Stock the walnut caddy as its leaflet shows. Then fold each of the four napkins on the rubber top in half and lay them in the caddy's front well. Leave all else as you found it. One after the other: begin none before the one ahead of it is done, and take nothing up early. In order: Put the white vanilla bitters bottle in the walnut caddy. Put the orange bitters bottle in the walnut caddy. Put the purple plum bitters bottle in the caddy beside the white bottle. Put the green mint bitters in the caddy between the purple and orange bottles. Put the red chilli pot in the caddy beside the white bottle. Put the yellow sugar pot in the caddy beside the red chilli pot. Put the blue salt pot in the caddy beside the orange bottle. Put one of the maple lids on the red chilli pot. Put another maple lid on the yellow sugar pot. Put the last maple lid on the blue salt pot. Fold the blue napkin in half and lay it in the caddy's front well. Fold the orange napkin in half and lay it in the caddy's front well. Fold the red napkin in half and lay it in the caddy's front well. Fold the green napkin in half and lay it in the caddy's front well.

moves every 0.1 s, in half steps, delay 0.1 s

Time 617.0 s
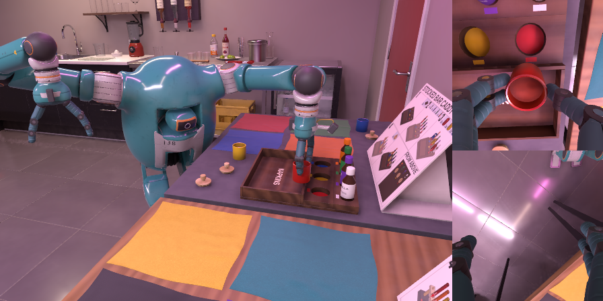C522 R381572466501600500593499538126t500425646i512574647m488574647e321533506 L549596457500600500461500408043t500530645i512470646m488470647e564548530

L504498498
hold
hold
L508502497
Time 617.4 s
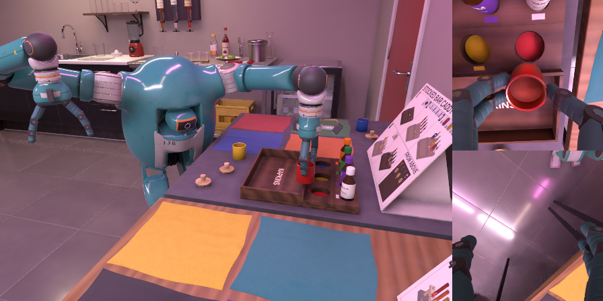C522 R381572466501600500592499538126t500425646i512574647m488574647e321533506 L551596456500600500461500408043t500530645i512470646m488470647e564548529

L517502492
L530504487
L538506482
L538512482
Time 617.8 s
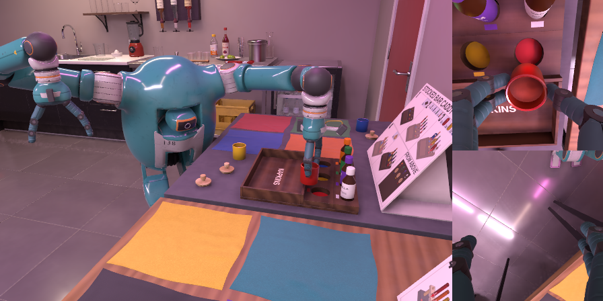C522 R381572466501600500592499538126t500425646i512574647m488574647e321533506 L555597454500600500461500408043t500530645i512470646m488470647e563548528

L532518485
L519520492
L506520499
L500512500
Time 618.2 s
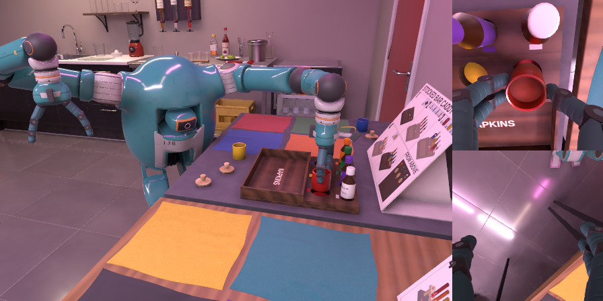C522 R381572466501600500592499538126t500425646i512574647m488574647e321533506 L561600451500600500461500408043t500530645i512470646m488470647e561550526

hold
hold
hold
L498500500
L498506500
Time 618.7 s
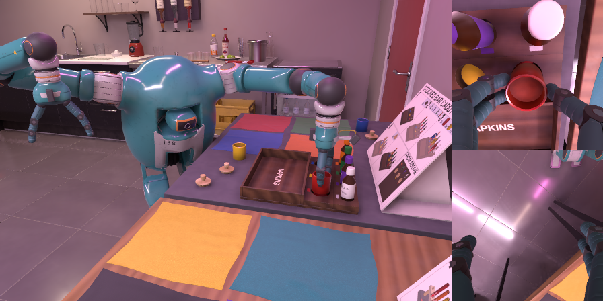C522 R381572466501600500592499538126t500425646i512574647m488574647e321533506 L561602451500600500461500408043t500530645i512470646m488470647e562551526

L498510500
L500510500
L500508500
L500510502
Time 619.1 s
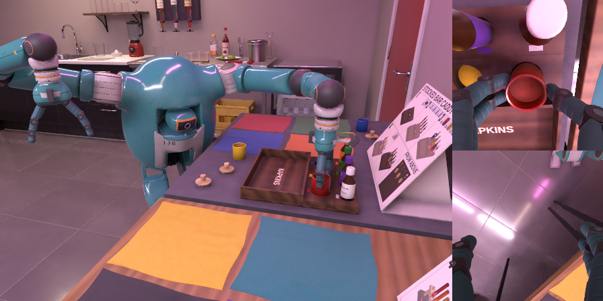C522 R381572466501600500592499538126t500425646i512574647m488574647e321533506 L561604451500600500461500408043t500530645i512470646m488470647e562552526

L500510502
L500510500
L500508500
L500510500
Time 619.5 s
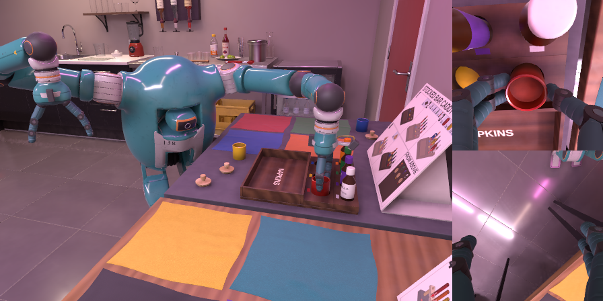C522 R381572466501600500592499538126t500425646i512574647m488574647e321533506 L561606451500600500461500408043t500530645i512470646m488470647e562553526

L500510500
L500510500
L500498500
L500498500
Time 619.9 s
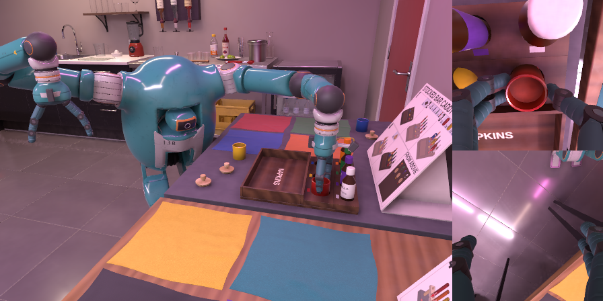C522 R381572466501600500592499538126t500425646i512574647m488574647e321533506 L561607451500600500461500408043t500530645i512471646m488470647e562553526

hold
hold
hold
Lt500487497i500510498m500512497
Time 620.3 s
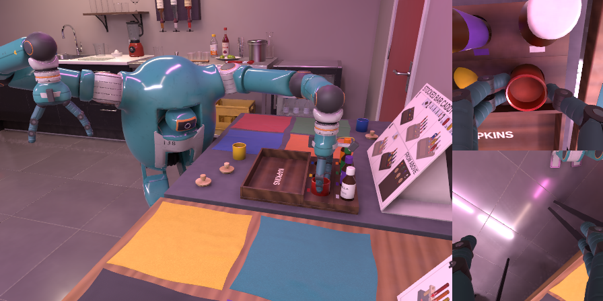C522 R381572466501600500592499538126t500425646i512574647m488574647e321533506 L561607451500600500461500408043t500530645i512471646m488470647e562553526

Lt500493499i500506499m500507499
Lt500499500i500501500m500501500
Lt500501500i500499500m500498500
Lt500502500i500497500m500497500
Lt500503500i500496500m500496500
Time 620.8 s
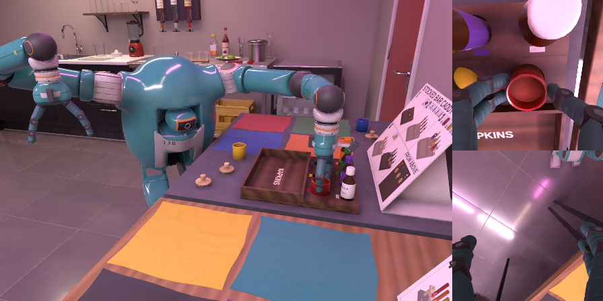C522 R381572466501600500592499538126t500425646i512574647m488574647e321533506 L561607451500600500461500408047t500532645i512469647m488468647e562553526

Lt500507500i500493500m500493500
Lt500508500i500493500m500493500
hold
hold
hold
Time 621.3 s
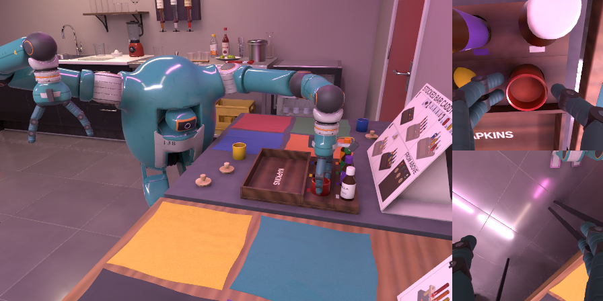C522 R381572466501600500592499538126t500425646i512574647m488574647e321533506 L561607451500600500461500408060t500539645i512462647m488462647e562553526

Li500499500
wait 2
L500484500t500505500i500495500m500495500
L498466502
L493450507t500504500m500496500
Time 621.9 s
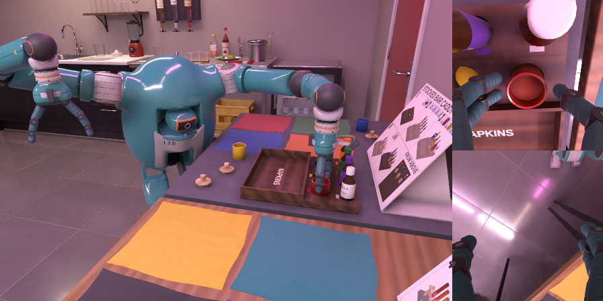C522 R381572466501600500592499538126t500425646i512574647m488574647e321533506 L561604451500600500461500408067t500542646i512459647m488459647e562553526

L486446519502498500500
L472458539504494500500
L457480560504492500500
L448494573504490498500
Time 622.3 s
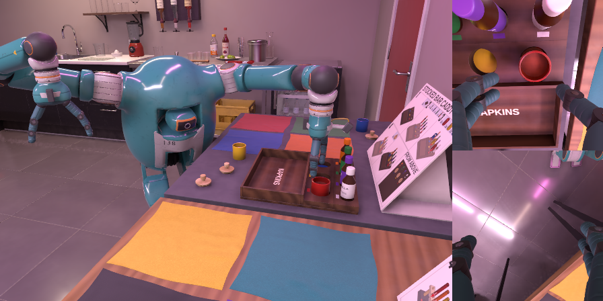C522 R381572466501600500592499538126t500425646i512574647m488574647e321533506 L556595458501600501463501407071t500545645i512457646m488456647e564548529

L443498576506490501500
L441500576506490501500
L441500576506490501500
L443500576506490501500
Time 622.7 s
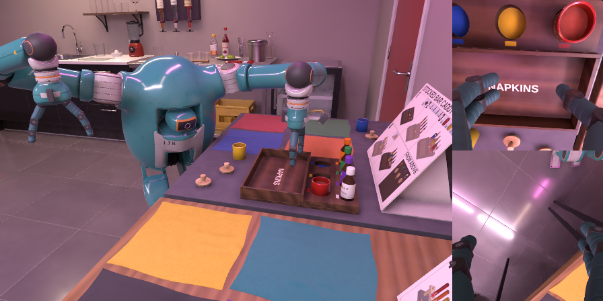C522 R381572466501600500592499538126t500425646i512574647m488574647e321533506 L545594474501600504470504405072t500545645i512456646m488456647e571547540

L443500576506488501500
L443502576506488503500
L441502576506490503500e511486529
L441500578506490501500
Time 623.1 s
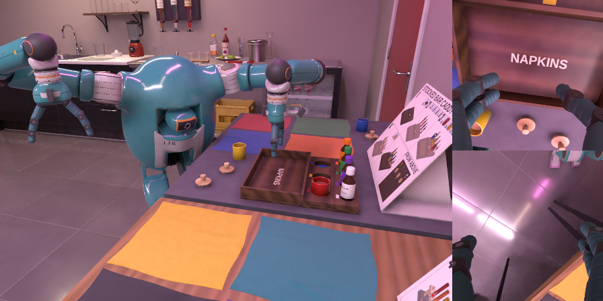C522 R381572466501600500593499538126t500425646i512574647m488574647e321533506 L533594491501600507478507403072t500545645i512456646m488456647e575546547

L441498576506490501500
L443500576506490503500
L443500576506488503500
L441500576506488501500
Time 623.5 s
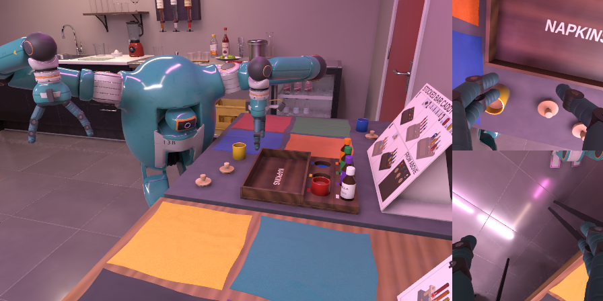C522 R381572466501600500592499538126t500425646i512574647m488574647e321532506 L521594508500599511486511402072t500545645i512456646m488456647e576544552

L442500574506490501500
L446504569506492501500
L455510559506492501500e497492490
L474522535
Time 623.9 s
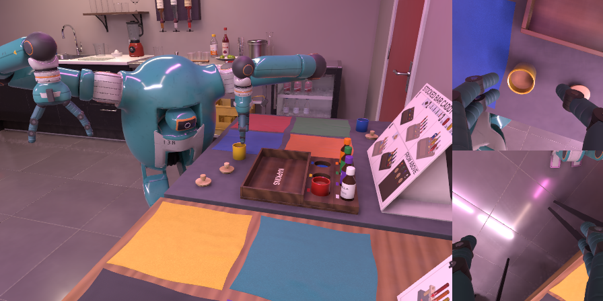C522 R381572466501600500593499538126t500425646i512574647m488574647e321532506 L509595524500599514493514401072t500545645i512456646m488456647e576542551

L491528513
L498520502
hold
L500502500
